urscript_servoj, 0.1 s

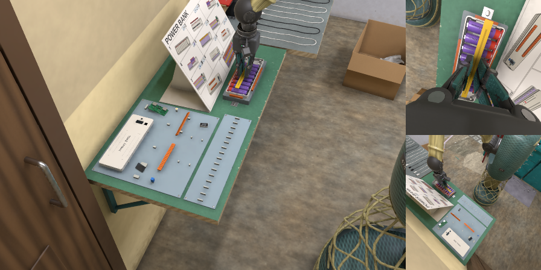R joints 157 25 -7 115 -31 -42 -67, 628 -428 69, 0 0 -100, 96 -28 0, 13. Torso joints 520. Camera 650 665 926, 8 -67 -74, -100 -9 -3
servoj([2.7383, 0.4391, -0.1304, 2.0072, -0.5362, -0.7244, -1.1735])
rq_move(225)
set_torso([0.520])

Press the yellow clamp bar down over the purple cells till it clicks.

servoj([2.7372, 0.4383, -0.1339, 2.0080, -0.5383, -0.7221, -1.1733])
rq_move(235)
